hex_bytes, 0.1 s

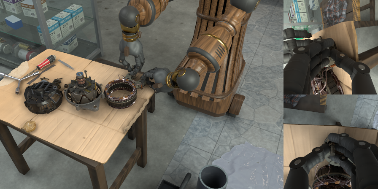R -54 699 916, 0 100 0, 96 0 -29, 8, tips 0 -10 144, 23 5 144, 0 15 147, -23 5 144. L 14 716 857, -55 54 64, 34 84 -42, 0, tips 0 7 144, 23 -4 146, 0 -7 147, -23 -8 148. Camera 1242, -1 68 74, 100 2 0

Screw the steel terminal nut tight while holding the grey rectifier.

8097FC8028047FFA61FFF800800800800800800800800800800800800800800800800800800FFF800800800800800800800800800800800800
